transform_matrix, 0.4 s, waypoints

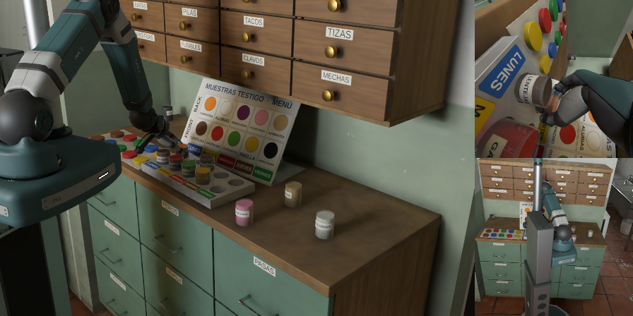R 6 611 905, 45 53 -72, -76 65 0, 47, tips 15 17 124, 21 79 126, 4 79 125. Base. Camera 893 -644 1500, -44 81 -38, 88 47 0
matrix: -0.466 -0.762 0.449 0.006 -0.547 0.647 0.531 0.611 -0.695 0.002 -0.719 0.905; gripper: 0.047; thumb: 0.015 0.017 0.124; index: 0.021 0.079 0.126; middle: 0.004 0.079 0.125
base: 0.000 0.000 0.000

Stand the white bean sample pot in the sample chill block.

matrix: -0.466 -0.762 0.449 0.007 -0.547 0.647 0.531 0.611 -0.695 0.002 -0.719 0.920; gripper: 0.050; thumb: 0.015 0.014 0.124
